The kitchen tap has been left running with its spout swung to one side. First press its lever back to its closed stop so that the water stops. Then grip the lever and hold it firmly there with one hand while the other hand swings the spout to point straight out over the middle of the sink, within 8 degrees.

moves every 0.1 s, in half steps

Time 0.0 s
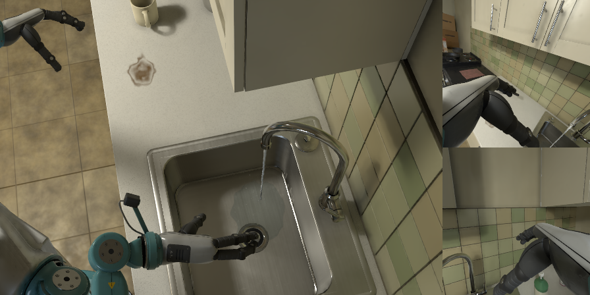C563 R497755339557561555581467452096t515488623i521606624m504606625e448756255 L412749441578558474471497404096t515512623i521394624m504394625e321773454

hold
R500504500 L500504500
R500512502e510518503 L502514502e510520503
R502524502e514536507 L502526502e518538505
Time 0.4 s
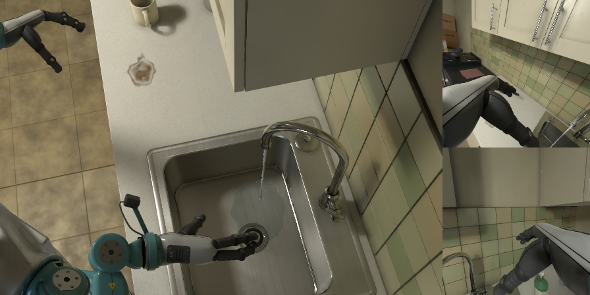C563 R496756339557561555581467452096t515488623i521606624m504606625e449757256 L412751441578558474471497404096t515512623i521394624m504394625e321775454

R504538504e514550507 L502538502e521550510
R502546502e514556507 L502546502e519554509
R500550500e512558505 L502552502e515556511
R500546500e508552505 L500546500e515550511
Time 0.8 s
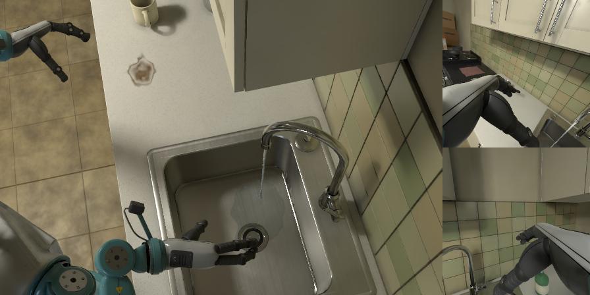C563 R497767340557561555581467452096t515488623i521606624m504606625e452769257 L412762442578558474471497404096t515512623i521394624m504394625e325786456

R502540502498500502500e506546506 L500540500e515544509
R502538502e504546506 L502538502498500502500e515542509
R500540500e504552506 L502540502e515544511
R500542500e506556506 L500542500500500500500e513546511
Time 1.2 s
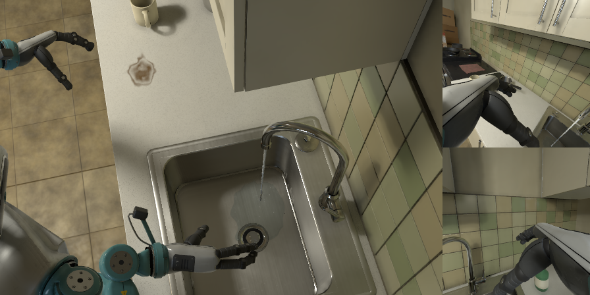C563 R497776340557562554582467453096t515488623i521606624m504606625e453780258 L412771442577558474471496404096t515512623i521394624m504394625e329796459

R502542500e511560509 L500544500e513546511
R502542502e513558509 L500542500e515546511
R504544506e511552511 L500542500e515546511
R509550513498500502500e511546515 L500544500e517546513
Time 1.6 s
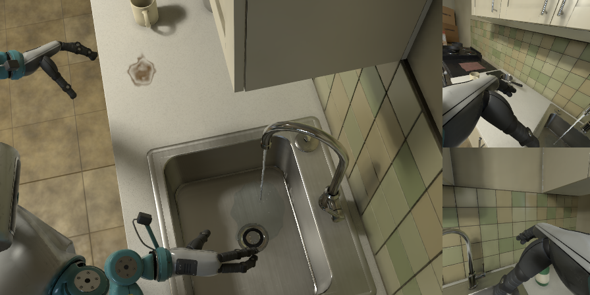C563 R498785341557562554582467453096t515488623i521606624m504606625e455792260 L412780442577558474471496404096t515512623i521394624m504394625e331806461

R511552517496500504500e513540517 L500542500e517544513
R513552519494500504500e513536517 L500540500e517542511
R513554519494500504500e513536519 L500540498e517542511
R513556519496500504500e513536519 L500542498e517542513
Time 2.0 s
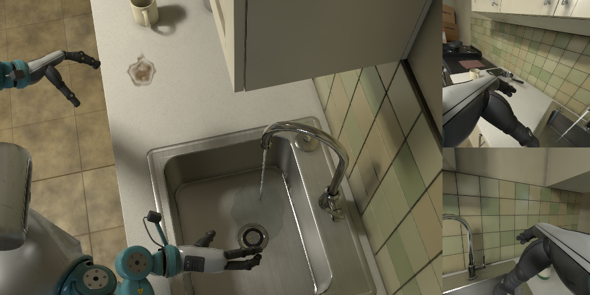C563 R500797345555566552583467454096t515488623i521606624m504606625e458800264 L412789442577558474471496404096t515512623i521394624m504394625e335816464

R513552519496500504500e511536517 L500538498e517540511
R511542517496500502500e509534517 L498530498e519534511
R507528511e505528514 L496518496e519524507
Re502514506 Le516512505
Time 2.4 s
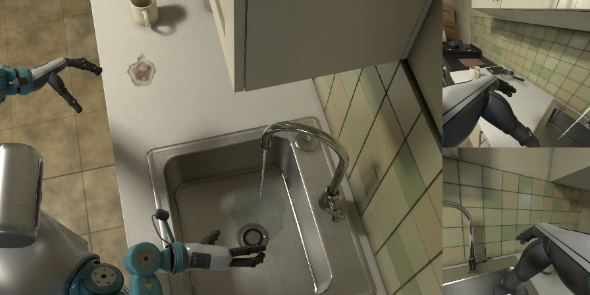C563 R502805348554568550583467455096t515488623i521606624m504606625e460808267 L412795442577558474471496404096t515512623i521394624m504394625e339823466

R500502500500500500500 L498500496502500500500
hold
L500504500500500500500
L502504502
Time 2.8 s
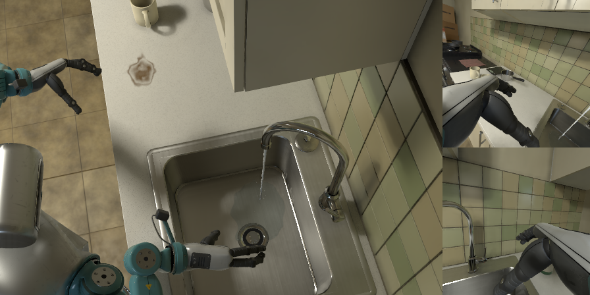C563 R502805348554568550583467455096t515488623i521606624m504606625e460808267 L412795441577558474471497404096t515512623i521394624m504394625e340823466

hold
Lt514491502i501494498m500497500
Lt545465498i502482491m500486497
Lt560434481i504473484m500477494
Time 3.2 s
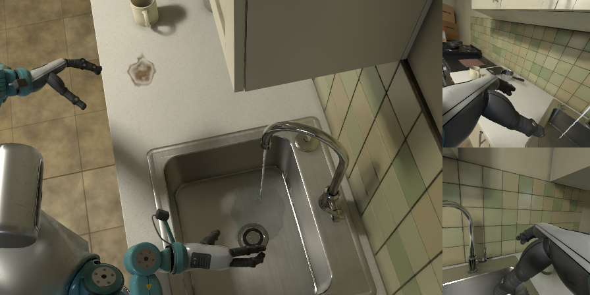C563 R502805348554568550583467455096t515488623i521606624m504606625e460808267 L412794441577558474471497404096t531503625i522389622m504390625e340823466

Lt543413461i504469477m500465485
Lt504415453i503479482m500470483
Lt481442466i502489489m500478484
Lt478471482m500488489
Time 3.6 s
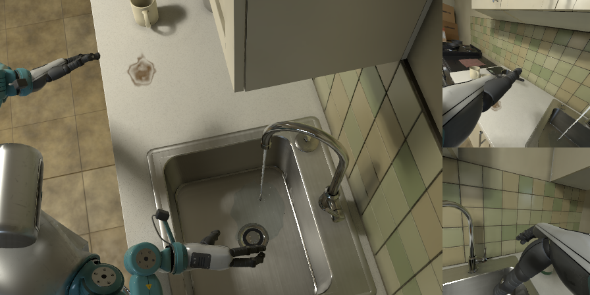C563 R502805348554568550583467455096t515488623i521606624m504606625e460808267 L412794441577558474471497404030t565402576i526362603m504351606e340823466

Lt487491496i501496495
Rt500502501i500498501m500498500 L502500500t494497499
R508508505502500502500t500505501i500495501m500495500 L521504494498504498500e496494500
R519516511504498502500t500504501 L545508483496506494500e494488500
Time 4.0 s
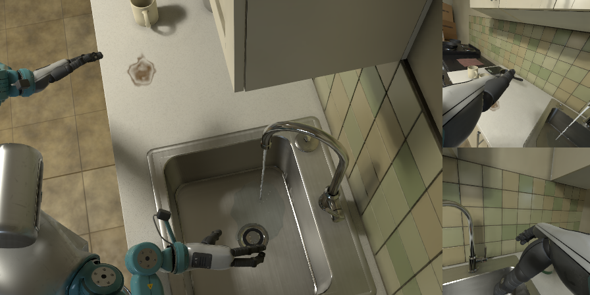C563 R503806348554568550583468455096t515490624i521603625m504604625e460808268 L413795441578557473470496405028t556397574i526361602m504347602e340823466

R533526517506498504500t500506501i500494501m500495500 L572512473495508492500e510492497
R543532521508498505500t500506500i500495500m500495500 L593514467495512490500e541504489
R546536524508496505500i500495500m500495500 L601516463493514489500e557516484
R546536526508496507500t500504500i500496500m500495500 L603518464493514487500e562524481
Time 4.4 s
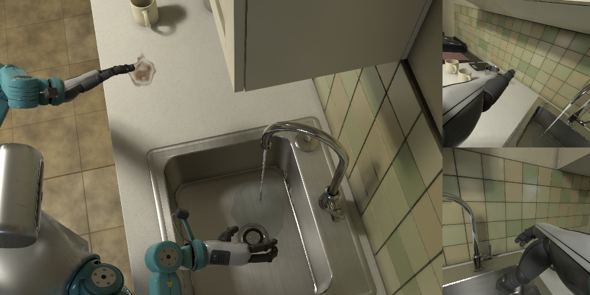C563 R512813354549567556586474455083t515498624i521595626m504597625e465812269 L434798433578550463461494408028t556396574i526361602m504347602e347823464

R544534523510496507500t500505500i500496500m500495500 L603518464493514485500e550514482
R544534525510496507500t500506500i500496500m500495500 L603520464491516485500e546514481
R544534525510496505500i500496500m500495500 L603518464491516485500e554522476
R546534528510496507500t500505500i500496500m500495500 L603518464491518485500e563530469
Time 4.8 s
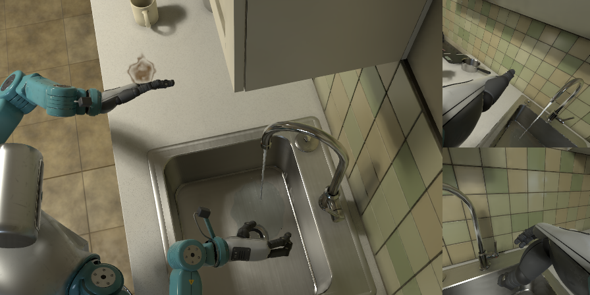C563 R522820360544565562588481457073t515504624i521591626m504591625e469815271 L456801424578540451449494414028t556396574i526361602m504347602e358826460

R544532525510496507500t500505500i500496500m500495500 L603518464491518485500e561534464
R544532525510496507500t500505500i500496500m500495500 L603518464489518483500e555526464
R546532528512496507500t500505500i500496500m500495500 L605520464487520481500e543506467
R546532528512496507500t500505500i500496500m500495500 L605520466487522481500e536488469
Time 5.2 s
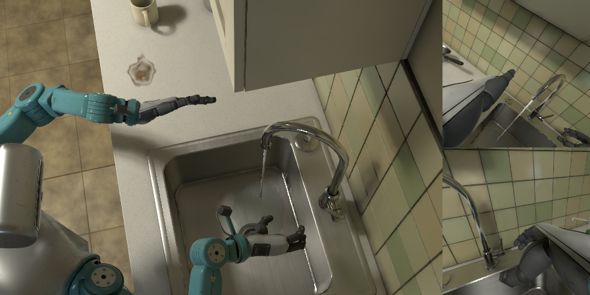C563 R532827366539563568590490458062t515509624i521586626m504585625e473818274 L479805416573527437436494423028t556396574i526361602m504347602e369830452

R546530528512496507500t500504500i500496500m500495500 L603518466488524479500e539482463
R546528530512496507500t500504500i500496500m500495500 L599520467486526477500e548482453
R540524527512496507500t500504500i500496500m500495500 L582516476488522479500e544488451
R532520522510496507500t500504500i500495500m500495500 L561510485489518483500e544504449
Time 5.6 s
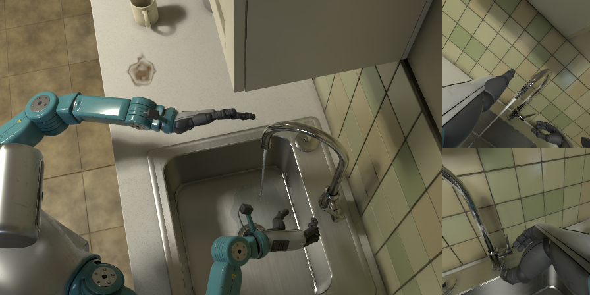C563 R540833372533559574592498461052t515514624i521581626m504580625e478821278 L497808409563511423423498437028t556396574i526361602m504346602e379826443

R527516518508498505500t500504500i500495500m500495500 L549506488491514485500e544520443
R525514518t500504500i500495500m500495500 L547508491493510489500e543516437
R519510513t500504500i500495500m500495500 L537506493494504494500e532500448
R510504507500500500500t500504500i500495500m500495500 L518504495e516496475
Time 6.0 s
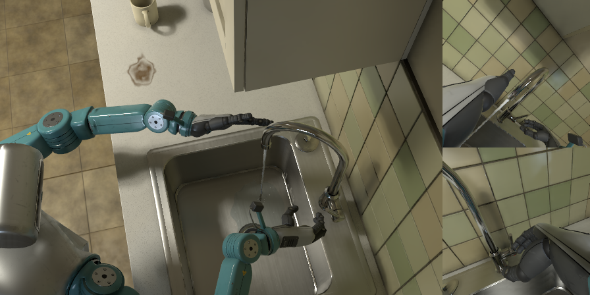C563 R545835375532557576592500461041t515518624i521575626m504573625e481823282 L505809407558503419419500442028t556396574i526361602m504346602e387829431

Rt500504500i500494500m500495500 L504500498500500498500e505496492
Rt500504500i500494500m500495500 Le500496500
R500500500t500504500i500494500m500495500
Rt500504500i500494500m500495500
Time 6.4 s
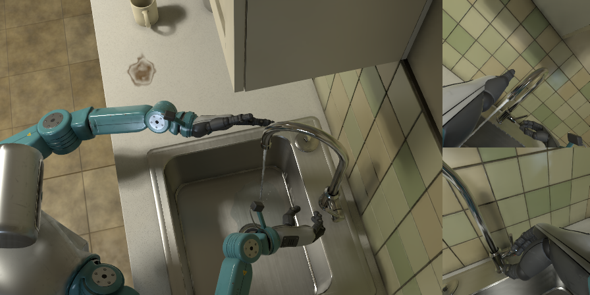C563 R545835375531557576592500461030t515523624i521568626m504567625e482823282 L505809407558503419418500442028t556396574i526361602m504346602e388828430

Rt500504500i500494500m500495500
Rt500504500i500494500m500495500
Rt500505500i500494500m500495500
Rt500505500i500494500m500495500
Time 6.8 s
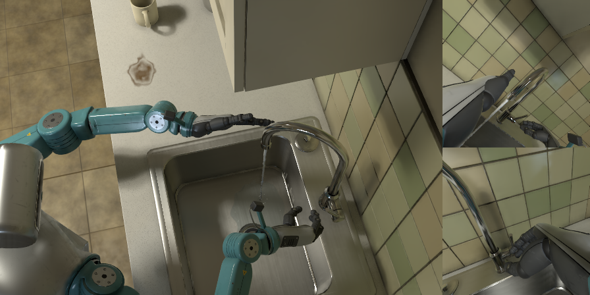C563 R545835375532557576592500461019t516527624i521561626m504561625e482823282 L505809407558503419419500442028t556396574i526361602m504346602e388828430

Rt500505500i500494500m500495500
Rt499505500i500494500m500495500
Rt499505500i500493500m500495500
Rt500505500i500494500m500495500
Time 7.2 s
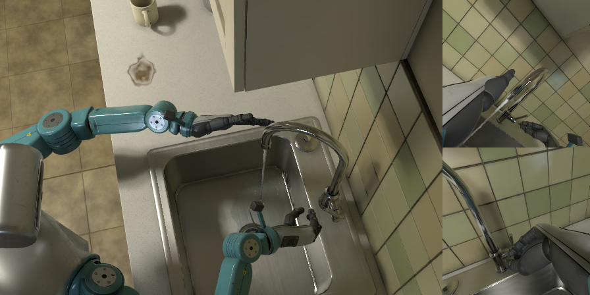C563 R545835375532557576592500461006t515533625i521554626m504555626e482823282 L505809407558503419419500442028t556396574i526361602m504346602e388828430

Rt500505500m500495500
R502500500t500505500m500496500
R514504503t500505500
R526506506t500505500
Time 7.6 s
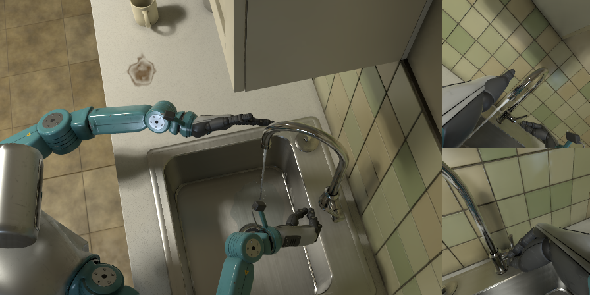C563 R546835375532557576592500461000t515538625i521550626m504551626e482824282 L505809407558503419419500442028t556396574i526361602m504346602e388828430

R533508509t500503500i500499500
R537508509t501511496i499493497m500496498
R535502509t502519492i499487494m500494496
R532496506t503522490i499485493m500493496
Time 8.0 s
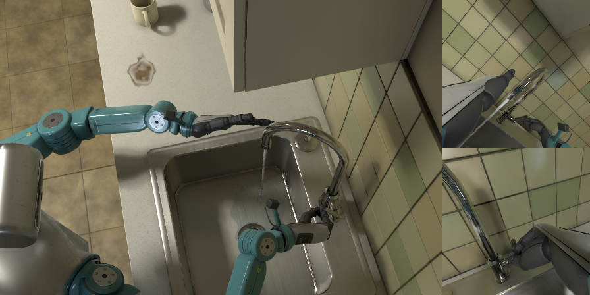C563 R554837377531558576592501461000t514542624i521549625m504548624e485826286 L505809407558503419419500442028t556396574i526361602m504346602e388828430

R528492506t502516493i499488495m500496498
R530492506t502507497i500496498m500499500
R532496506t502501499i503500500m500501501
R529494508
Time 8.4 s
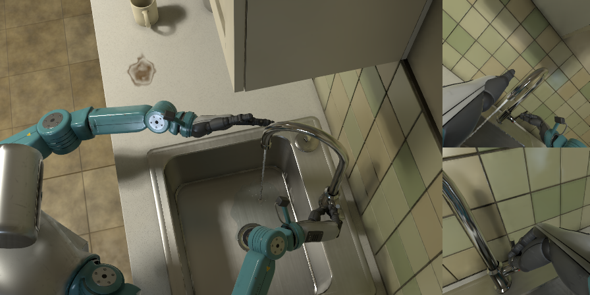C563 R560835378531558575592500461000t513540624i521548625m504549625e488828290 L505809407558503419419500442028t556396574i526361602m504346602e388828430

R527496508t501501499i501502500
R525498508
R520500505
R516500505
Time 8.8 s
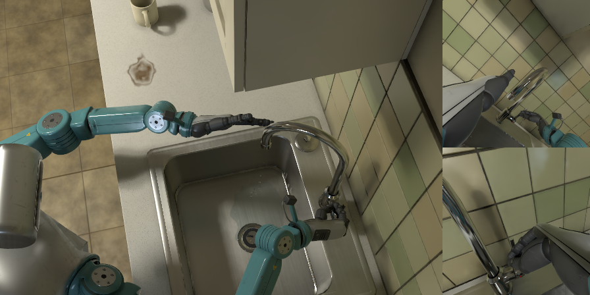C563 R564835379532558575592500461000t513537624i521545623m504549625e490830293 L505809406558503419419500442028t556396574i526361602m504346602e388828430

Ri501505502
L504502502
R510500507t502504499
hold
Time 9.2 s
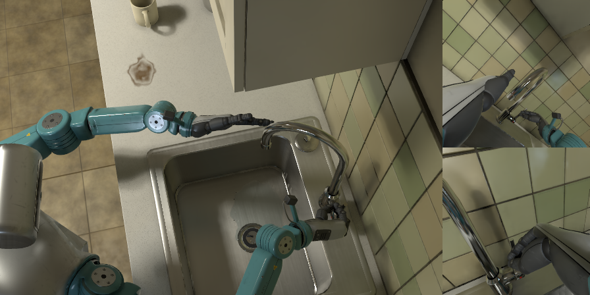C563 R564835379532557575592500461000t512537624i521543622m504548625e490830293 L505809407558503419419500442028t556396574i526361602m504346602e388828430

R508500505i502508503
R498500494t501499499i502514504m500506501
R491498481t501491500i503522505m500514502
R494492469t501486500i502521503m500514500
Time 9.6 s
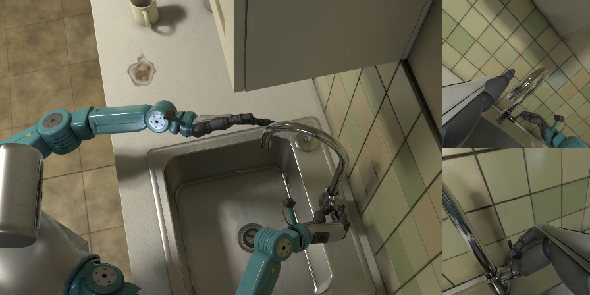C563 R562835376532557576592500461007t513533624i522552624m504557626e488829290 L505809407558503419418500442028t556396574i526361602m504346602e388828430

R500486468i501521502m500514500
R512490477t501493500i500521501
R515496489t501498500i499512500
R514500501i499501500
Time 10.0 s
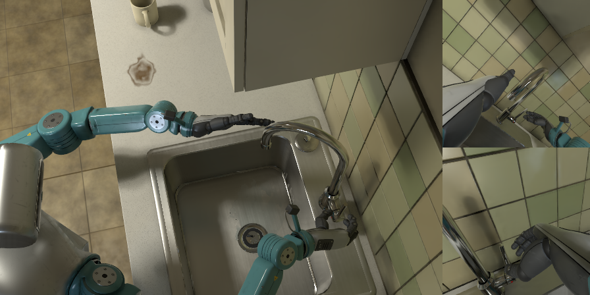C563 R565833372531557576592500461032t514523624i522573625m504568625e487827288 L505809407558503419419500442028t556396574i526361602m504346602e388828430

R511500509t501501500i499497500
R511500517i500496500
R508500521i500497500
R507500517t500501501
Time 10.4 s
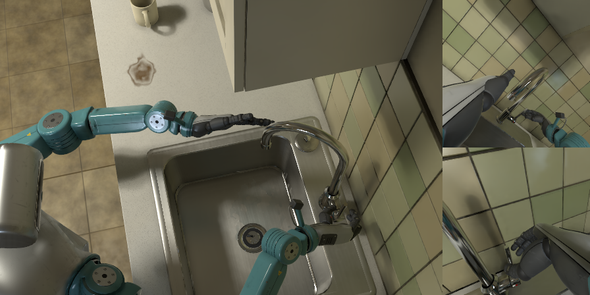C563 R567833376531557576592500461029t515524624i522569626m504568625e489830292 L505809407558503419419500442028t556396574i526361602m504346602e388828430

R505500512t501502501
hold
R502500502
hold
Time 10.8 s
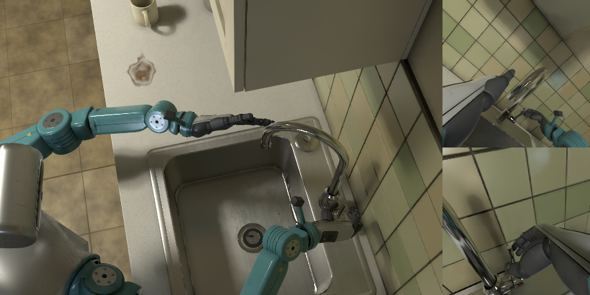C563 R567833377531557576592500461027t515526625i522568626m504568625e490831294 L505809407558503419419500442028t556396574i526361602m504346602e388828430

hold
Rt500504500i500495500m500496500
Rt500505500i500494500m500495500
Rt500505500i500493500m500495500
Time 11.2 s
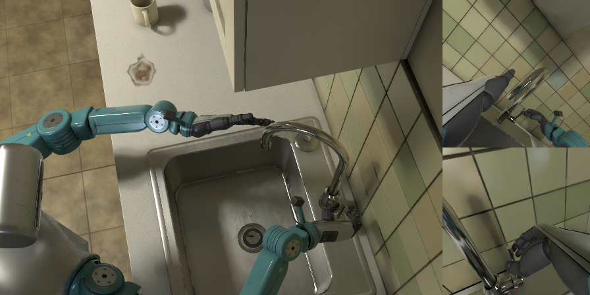C563 R567833377532557576592500461019t515530625i522564626m504564625e490831294 L505809407558503419419500442028t556396574i526361602m504346602e388828430

Rt500505500i500493500m500494500
Rt500505500i500493500m500495500
Rt500505500i500493500m500494500
Rt500505500i499493500m500494500
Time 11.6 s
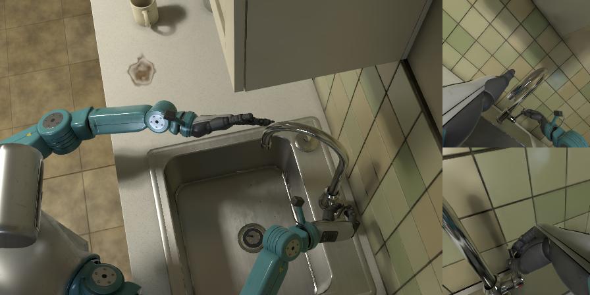C563 R567833377532557576592500461008t515534625i522557626m504558626e490831294 L505809407558503419419500442028t556396574i526361602m504346602e388828430

Rt500500499i499498499m500494500
Rm500497500
Rt501517494i499486494m501495497
Rt503531487i498477491m501492495
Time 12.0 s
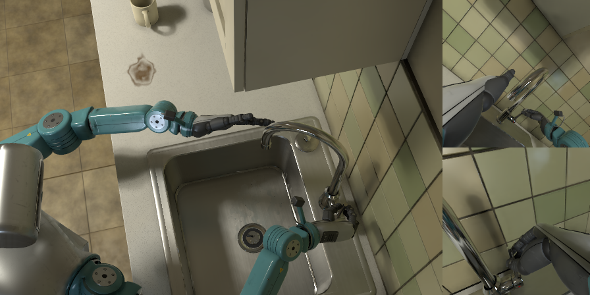C563 R568833377532557576592500461005t516535624i521555626m504555626e490831294 L505809407558503419419500442028t556396574i526361602m504346602e388828430

Rt503531487i498477491m501491495
hold
Rt503530487i496478490m500491495
Rt504533484i496476488m500490494
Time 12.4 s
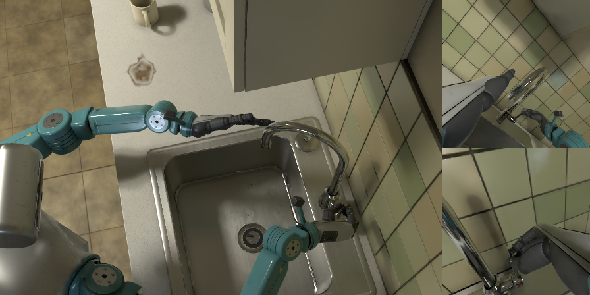C563 R567833377531557576592500461003t516536624i523555626m504555625e490831294 L505809407558503419419500442028t556396574i526361602m504346602e388828430

Rt504536481i496474486m501489494
Rt505537480i497473485
L500500496
R502500498t505537481 L499500486500504500500
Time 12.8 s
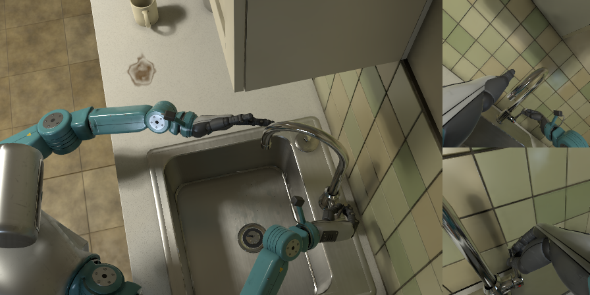C563 R567833377531558575592500461003t515537624i521555626m505555625e490831294 L505809406558503418418500442028t556396574i526361602m504346602e388828430

R504498496 L496498474500508500500e500492498
L496498470500510500500e498482498
L494498469500508500500e498478502
L493498465500506500500e494480506
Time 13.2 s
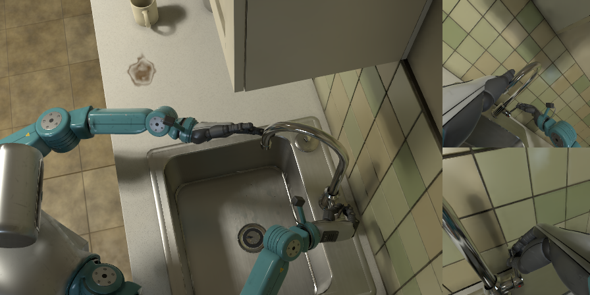C563 R568833377531558576592501462003t515536624i521554626m505555625e490831294 L504808400553503415415500447028t556396574i526360602m504346602e388825430

L489500461
L487502453i501497496
L488500447i501496495
L490500443
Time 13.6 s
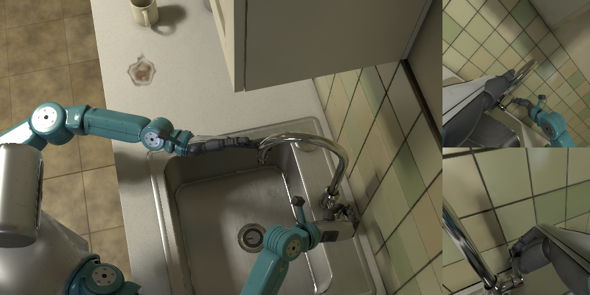C563 R568833377531558576592501462003t515536624i521554626m505555625e490831294 L501808390552503415415500448029t556396574i527359600m504346602e386820432

L492500443500502500500i500496495
L494502445500504500500i500496495
L494502445500506500500i500497494
L492502451500508500500i500497495
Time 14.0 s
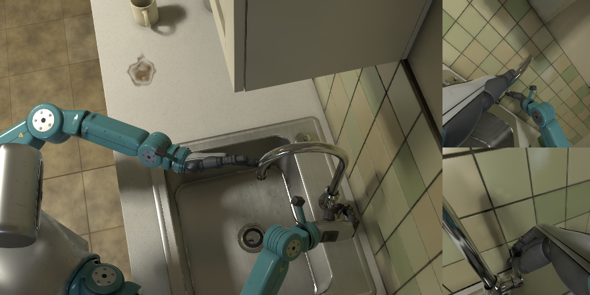C563 R568833377531558576592501462003t515536624i521554626m505555625e490831294 L500809378550502413413500450030t556396574i527356597m504346602e386814428

L489500461500508498500i500498495
L488500471500506498500i500498495
L492500479500506498500i501497494
Li501497493
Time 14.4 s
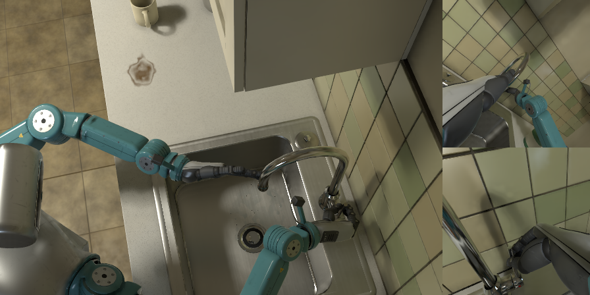C563 R568833377531558576592501462003t515536624i521554626m505555624e490831294 L497809373546502411411502454031t556396574i527355595m504346601e386814428

Li501497493
L500500498i500499498
Li500502504m501501501
Rt504527488i498481491m500492496 L500500500i500504506
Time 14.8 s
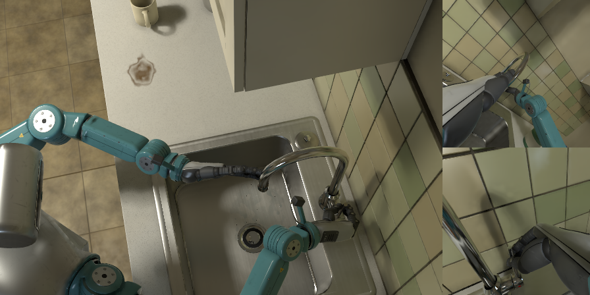C563 R568833377531558576592501462003t515536624i521554626m505555624e490831294 L497809372546502411411502455032t556396574i527353591m504346601e386814428

R500500498t501508498i500494498m500498499 L497500508
Rt500499500i499501500m500501500 L495502518
R500498500t499499500i498502500m500502500 L490502525i500500501
Rt499499500i499502500m500502500 L484500529
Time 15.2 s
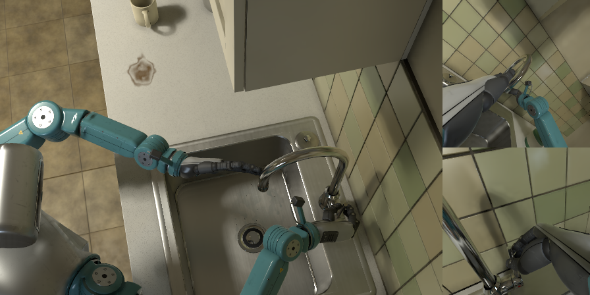C563 R568833377531557576592500461008t516534625i522557626m505556625e490831294 L496809376545502411411502455030t556396574i527356596m505347602e385815431

Rt500498500i499502500m500503500 L476500528
R498498498t500495499i499507499m500507500 L470500528
R497492492t500489499i499512499m500512500 L466500528
R493486481t500486499i500516499m499516500 L460498525i500500499
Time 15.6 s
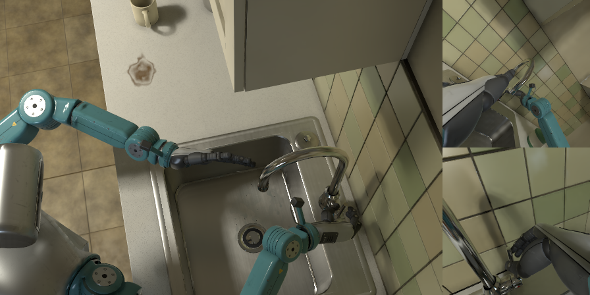C563 R567832376532557576592500461023t515527624i521565625m505565625e490830293 L489809382546502411411502454030t556396574i527356597m505347602e379813438

R486472467t500484500i500517500m499518501 L456498523
R479460456t500484501i500517500m499517501 L452500520i500500499
R474450450t500489500i500511500 L450500518
R472446450t500494500 L451500516
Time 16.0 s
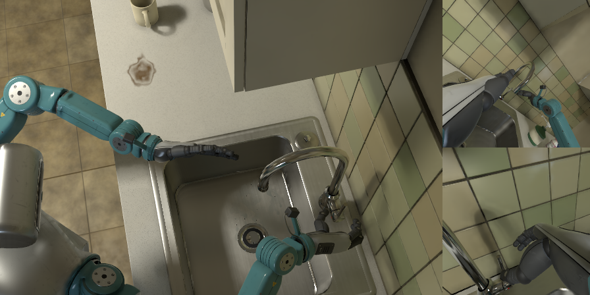C563 R562823366532557576592500461058t515510624i521583625m504584626e485826286 L479809387546502411411502454030t556396574i527357596m505347602e370807445

R471448454 L455500513i500500501
R473452460 L461500509
R480464472 L469500506
R487476483 L478500504
